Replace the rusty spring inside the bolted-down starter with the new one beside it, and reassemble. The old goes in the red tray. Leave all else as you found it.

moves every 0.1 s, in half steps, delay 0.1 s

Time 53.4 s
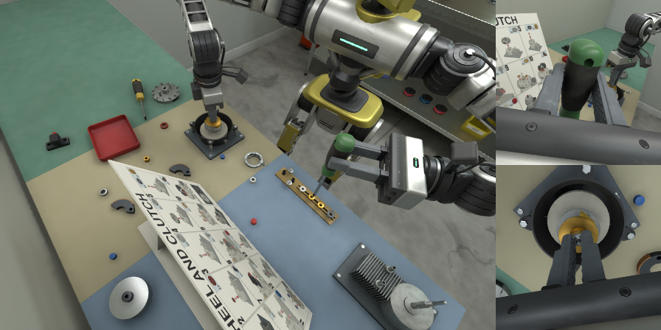C556 R481629379500600500547500411008e465564449 L538578312406506534534500594031e659587309

R500500500500388500500
R500500500500388500500
R500500500500388500500e500500500
R500500500498394500500
R500500500498432500500
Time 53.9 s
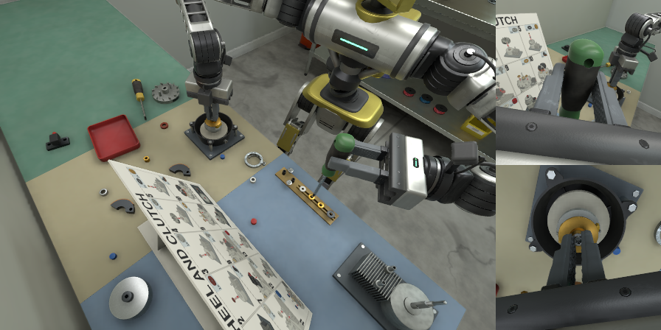C556 R480629379500600500600500499008e465565449 L538578312406506534534500594031e659587309

hold
R500500500500496500500
hold
hold
R500500500500500500510
hold
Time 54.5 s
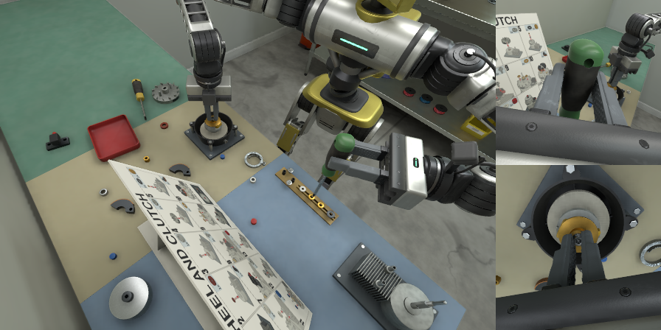C556 R480629379500600500600500504014e465565449 L538578312406506534534500594031e659587309

hold
hold
R500500500500508500500
R500500500500546500500
R500498500500588500500
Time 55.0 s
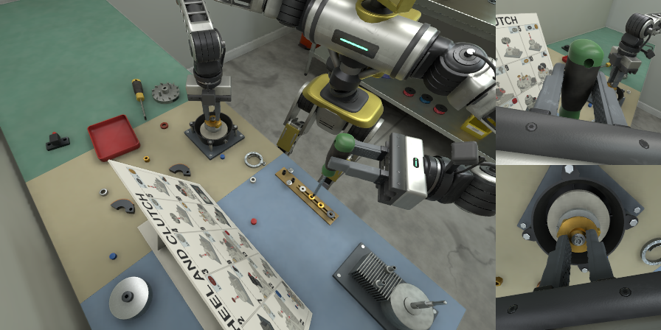C556 R480629379500600500600500490018e465565449 L538578312406506534534500594031e659587309

R500498500500608500500e502492498
R500498500500612500500
R500498500500612500500
R500498500500612500500e502492500
R500500500500612500500
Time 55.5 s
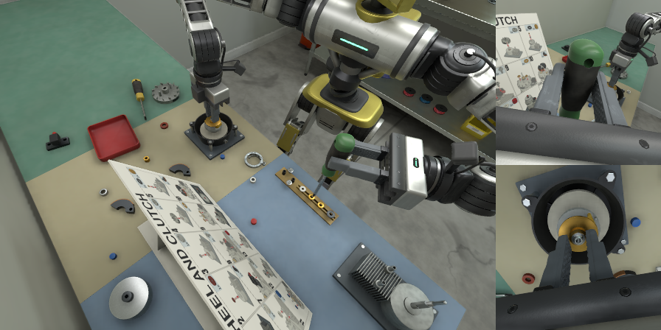C556 R480629379500600500535500406018e465563449 L538578312406506534534500594031e659587309

R500500500500612500500
R500500500500612500500e502492498
R500500500500612500500
R500500500500612500500
R500500500500612500500e502492500
